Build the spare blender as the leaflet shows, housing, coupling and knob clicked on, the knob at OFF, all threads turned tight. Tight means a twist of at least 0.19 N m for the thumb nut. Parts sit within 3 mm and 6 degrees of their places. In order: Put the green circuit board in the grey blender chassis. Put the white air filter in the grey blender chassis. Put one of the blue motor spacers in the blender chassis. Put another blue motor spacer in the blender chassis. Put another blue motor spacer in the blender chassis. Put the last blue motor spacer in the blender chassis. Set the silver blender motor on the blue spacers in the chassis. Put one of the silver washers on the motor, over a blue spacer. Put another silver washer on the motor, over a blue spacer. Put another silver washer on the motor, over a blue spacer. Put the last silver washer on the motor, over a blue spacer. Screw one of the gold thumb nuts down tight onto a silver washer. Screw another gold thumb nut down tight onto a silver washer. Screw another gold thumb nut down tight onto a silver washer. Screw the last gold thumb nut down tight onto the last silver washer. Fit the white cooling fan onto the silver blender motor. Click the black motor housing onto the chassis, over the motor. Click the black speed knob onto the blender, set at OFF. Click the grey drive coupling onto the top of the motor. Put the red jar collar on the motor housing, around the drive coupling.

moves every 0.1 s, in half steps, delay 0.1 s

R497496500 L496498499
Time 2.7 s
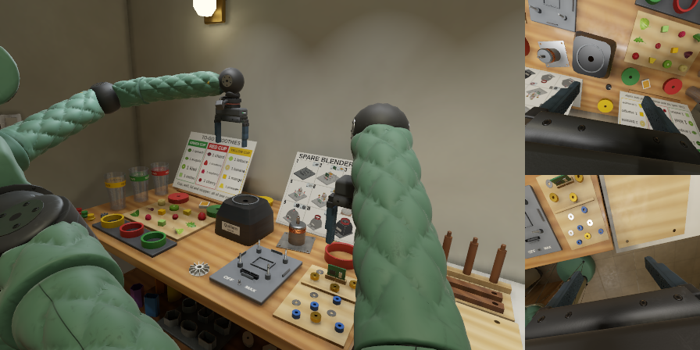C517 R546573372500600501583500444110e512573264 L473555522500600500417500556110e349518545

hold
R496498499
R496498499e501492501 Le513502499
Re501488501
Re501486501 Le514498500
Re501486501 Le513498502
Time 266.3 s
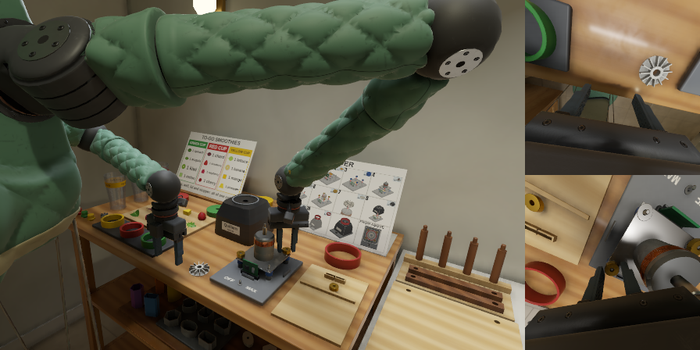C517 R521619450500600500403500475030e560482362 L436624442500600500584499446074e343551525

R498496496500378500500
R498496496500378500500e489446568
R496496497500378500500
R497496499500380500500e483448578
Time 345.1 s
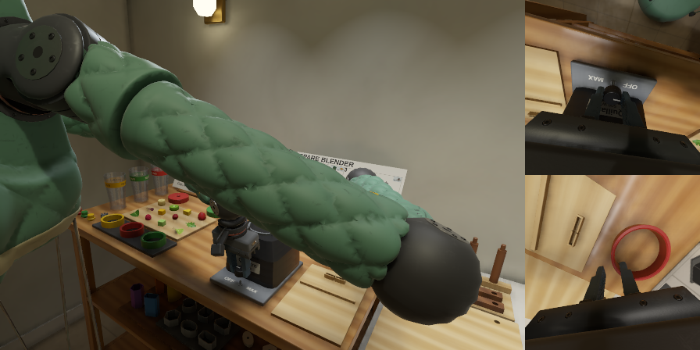C517 R570620449500600500484500599026e544550326 L489620422512598517416500555031e395541500

L497508499e494540487
L496506497e496536487
L496508497e498526487
L496510497
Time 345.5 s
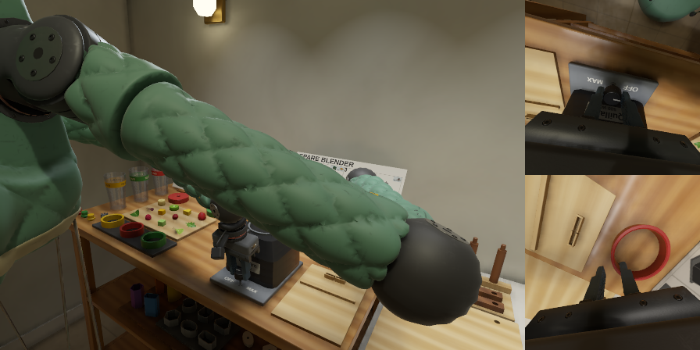C517 R570619449500600500484500599026e544550326 L489622422512598517416500555031e393548499

L499508498
L499508498
L497506499
L497506499
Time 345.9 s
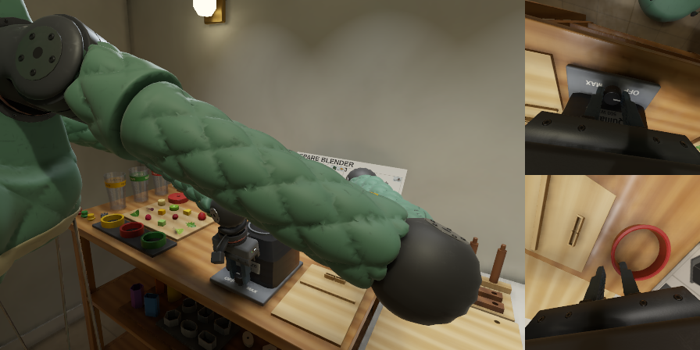C517 R570620449500600500484500599026e544550326 L489625422511598517416500555031e392550499

L497508499
L497508499
L496506497
L496504497
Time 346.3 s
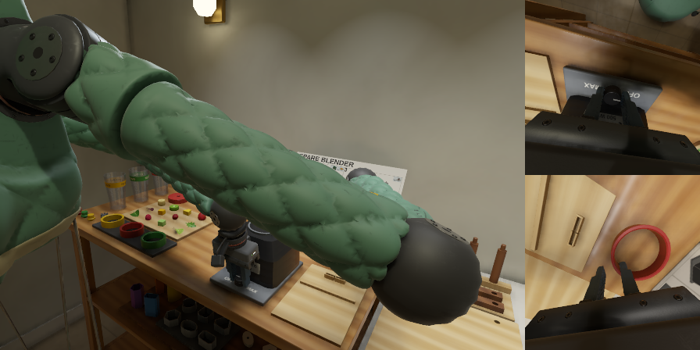C517 R570620449500600500484500599026e544550326 L489627422512598517416500555031e392551498

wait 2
L497506499
L497510499
L497516499
L497522499
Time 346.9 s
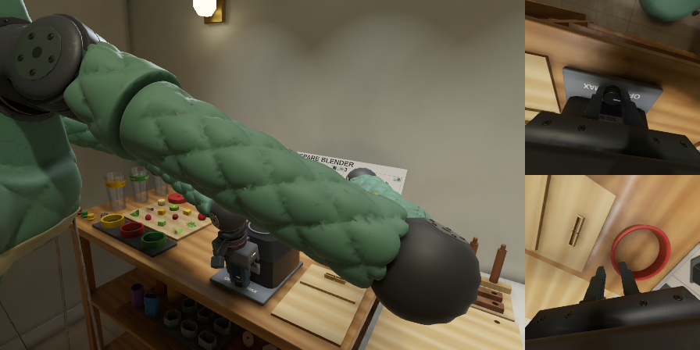C517 R570619449500600500484500599026e544550326 L489627422512598518416500555031e392551498

L497524499
L496528497
hold
hold
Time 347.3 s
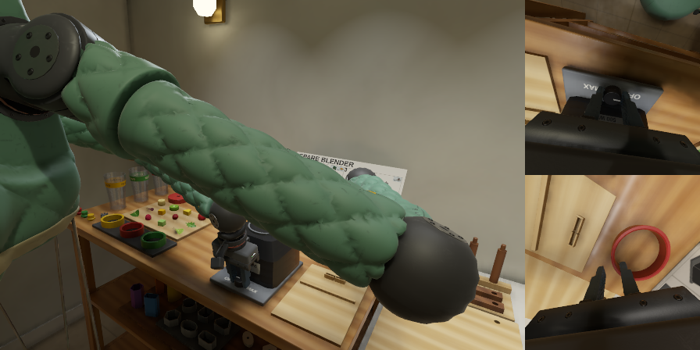C517 R570619449500600500484500599026e544550326 L489628422512598518416500555031e393551498

hold
hold
L497518499
L496512497
L496504497
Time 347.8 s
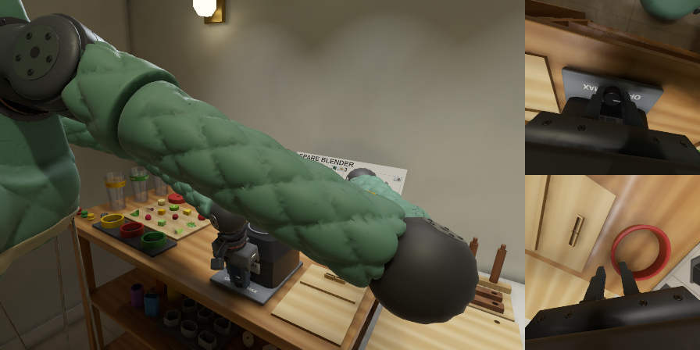C517 R570620449500600500484500599026e544550326 L489628422512598518416500555031e393551498

L496496497
L496494497
hold
hold
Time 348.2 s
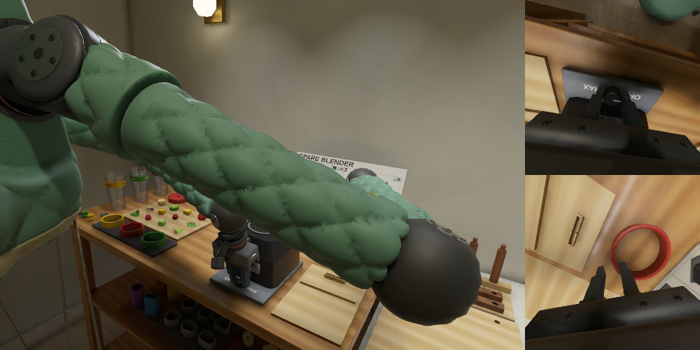C517 R570620449500600500484500599026e544550326 L489628422512598518416500555031e393551498

hold
hold
L497496499
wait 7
L497496499500500500510
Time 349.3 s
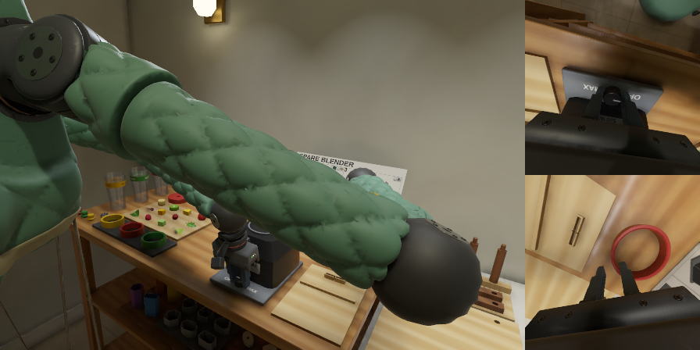C517 R570619449500600500484500599026e544550326 L489628422512598518417500555031e392551498

L497496499500500500509
hold
hold
hold
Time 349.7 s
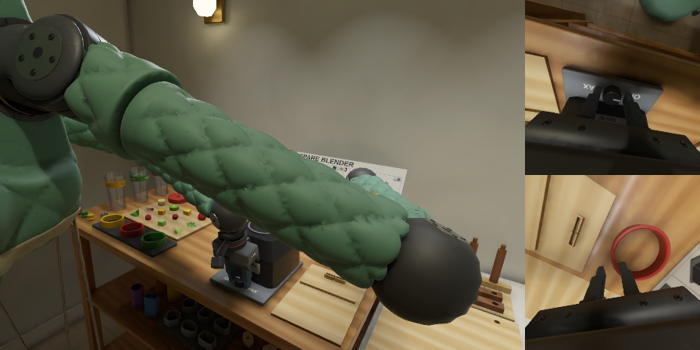C517 R570619449500600500484500599026e544550326 L489628422512598518416500555040e392550498

L496490497
L496474497
L490452503
L478434513498498501500
L453442532498496501500
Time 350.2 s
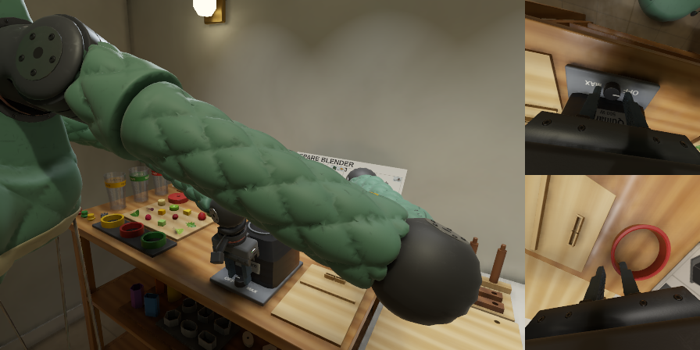C517 R570620449500600500484500599026e544550326 L488623422512598518417500555040e392548500

L426470553498494501503e438494551
L409492568496492502500e417506557
L405500569495492503500
L403500570497492504500
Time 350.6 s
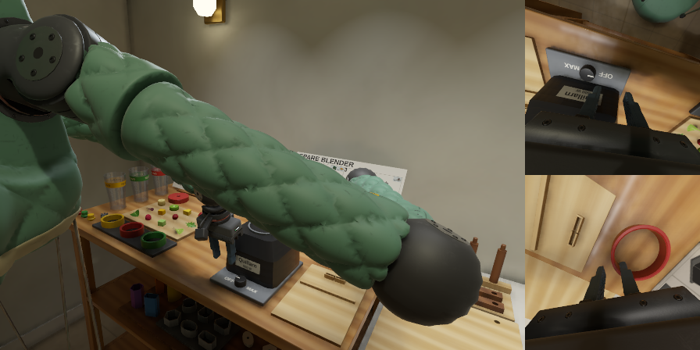C517 R570620449500600500484500599026e544550326 L475615432510598516414501552043e380545511

L404500568497494504500
L405500565497494504500e401496547
L406498567496492502500
L402498569496492502500
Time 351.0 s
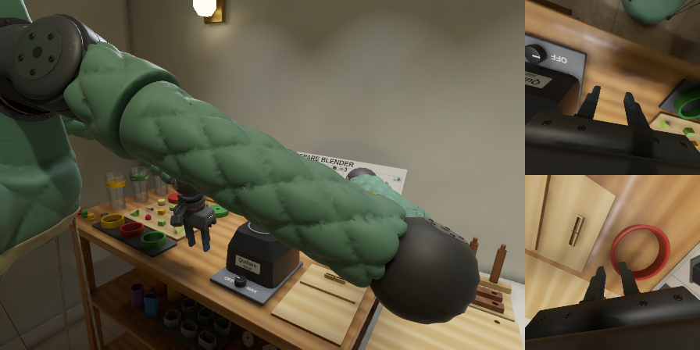C517 R570619449500600500484500599026e544550326 L456616447508599514412500548043e358543523

L403500570496492502500
L402500569497492504500
L405498569497492504500
L408498566496492502500
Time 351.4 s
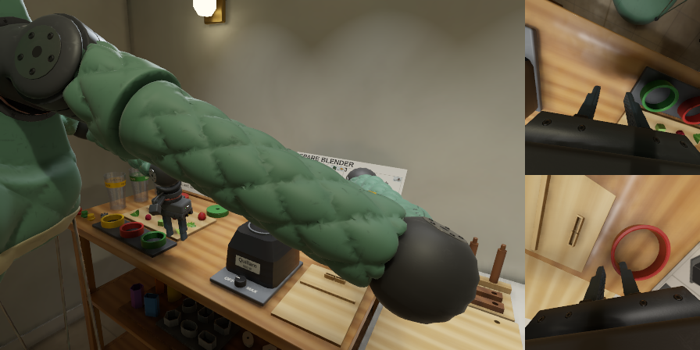C517 R570619449500600500484500599026e543550326 L435616462506599512409500542043e334540531

L405500569496492502500
L404498568496492502500
L407498569496492502500
L406498567496492502500
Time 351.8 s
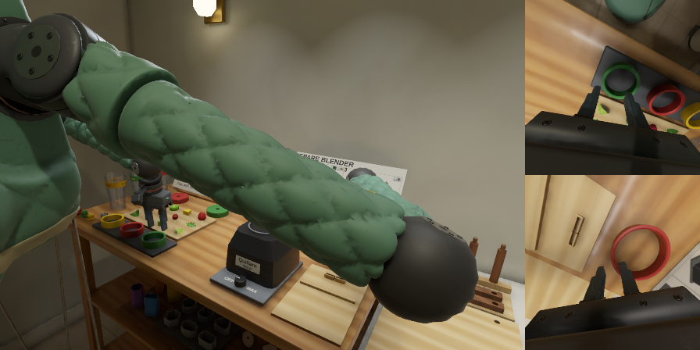C517 R570619449500600500484500599026e543550326 L416616476504599509407500537043e308535535

L406500567496494502500
L406500567496494502500
L406498567496492502500
L407498569496492502500
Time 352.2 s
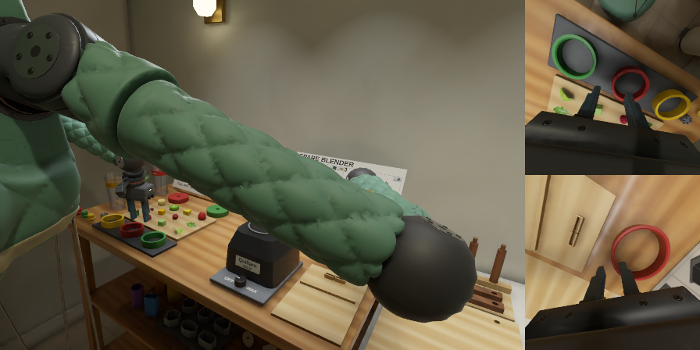C517 R570619449500600500484500599026e543550326 L396616491503600506405501532043e281530533

L407498569496492502500
L405500569496492502500
L404500568496492502500
L408498566496494502500
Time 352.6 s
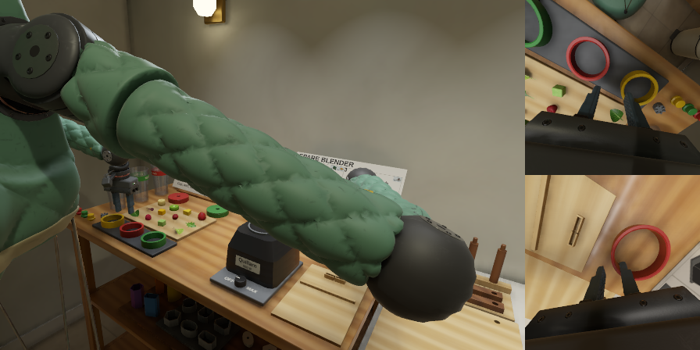C517 R570619449500600500484500599026e543550326 L377617506502600504404501527043e257524527

L409498565498494501500e425470466
L413498563498492501500e434474466
L423500556496494502500
L444508539498496501500
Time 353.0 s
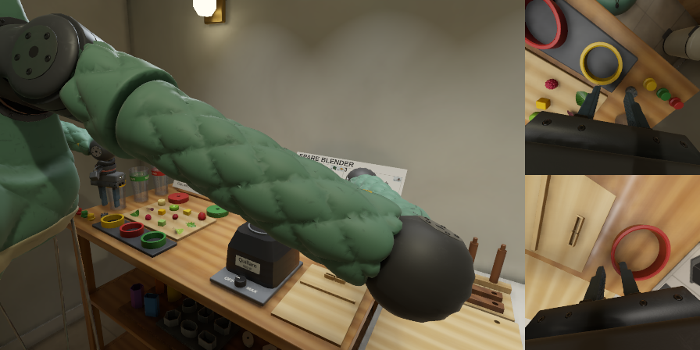C517 R570620449500600500484500599026e543550326 L358617520501600501402500521043e239518518

L463522525
L481528512500498500500
L492524502
L497514499
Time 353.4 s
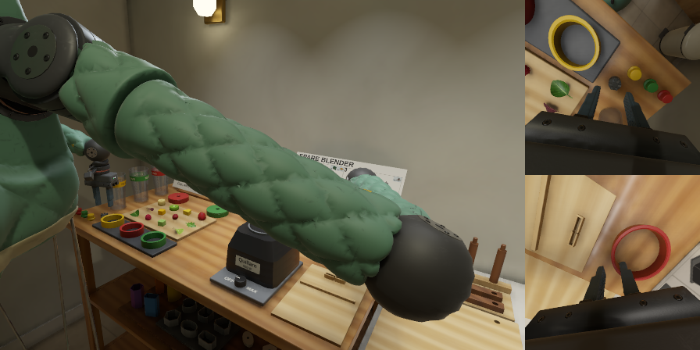C517 R570619449500600500484500599026e543550326 L350621526500600500402500519043e233519514

hold
hold
hold
hold
hold
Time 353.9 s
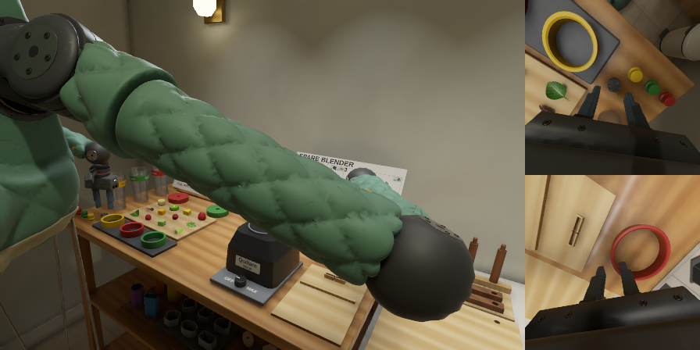C517 R570619449500600500484500599026e543550326 L350623526500600500402500519043e233520514

hold
hold
hold
L499498498
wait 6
L496498497500512500500
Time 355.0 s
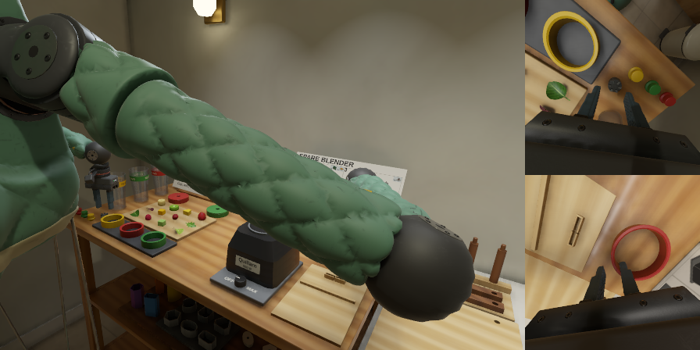C517 R570620449500600500484500599026e543550326 L350623526500600500402500519043e233520514

L496498497500528500500
L494498496500546500500
L493500495500558500500e512486510
L494510496501550502500
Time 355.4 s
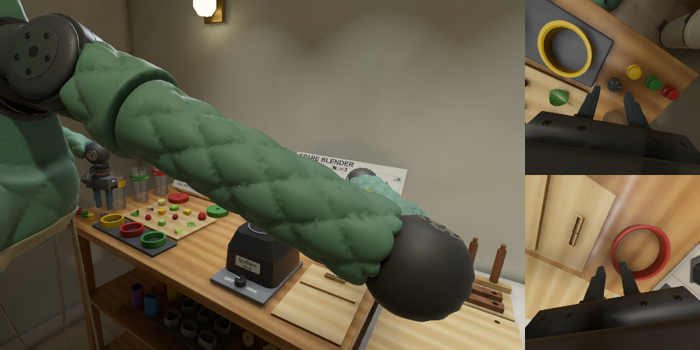C517 R570620449500600500484500599026e543550326 L350623526500600500407500537043e233519514

L495522498501532502500
L497534499500514500500
L496538497
L496530497
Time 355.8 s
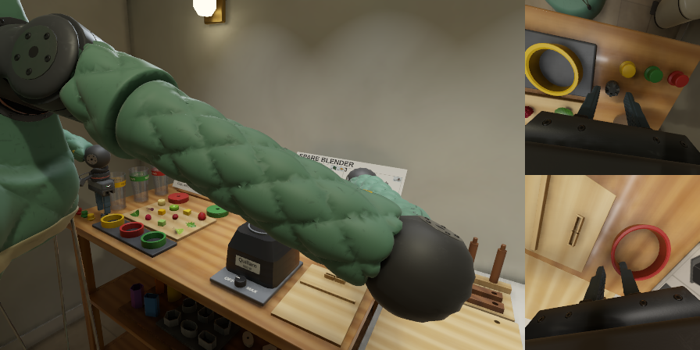C517 R570620449500600500484500599026e543550326 L349627526500600500420500560043e235519516

L496520497500500500472
L499508498
hold
hold
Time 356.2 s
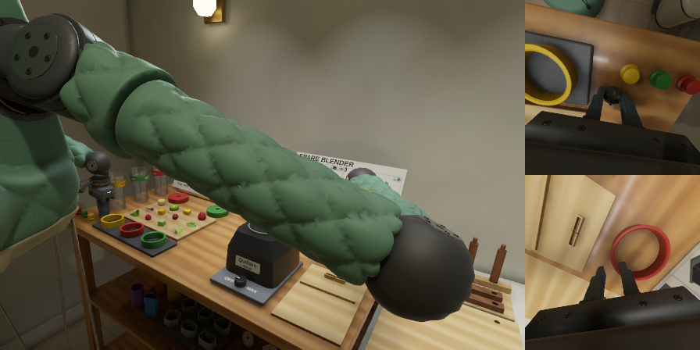C517 R570619449500600500484500599026e543550326 L349632525500600500420500560027e236521516

hold
hold
L497484499
L497466499
L501436497
